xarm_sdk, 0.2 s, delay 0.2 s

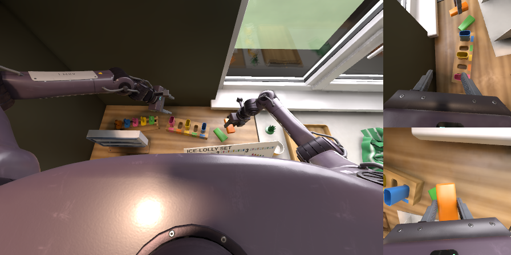R 467 -231 82, -2 27 -96, 21 -94 -27, 46. L 509 111 240, 22 -46 -86, -93 16 -32, 68. Base. Head 0 66. Camera 116 0 851, 40 0 -92, 0 -100 0
right.set_servo_cartesian([466.9, -230.6, 82.3, -164.6, -2.3, 12.2])
right.set_gripper_position(352)
left.set_servo_cartesian([509.1, 110.9, 239.8, -159.4, -23.5, -108.1])
left.set_gripper_position(528)
base.move(0.0, 0.0, 0.0)
head.move(0.1, 66.1)

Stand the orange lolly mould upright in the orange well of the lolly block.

right.set_servo_cartesian([484.1, -175.1, 111.4, -155.2, -0.6, -2.7])
right.set_gripper_position(279)
left.set_servo_cartesian([519.6, 99.2, 241.7, -142.8, -32.3, -113.5])
base.move(-0.2, 0.1, 0.0)
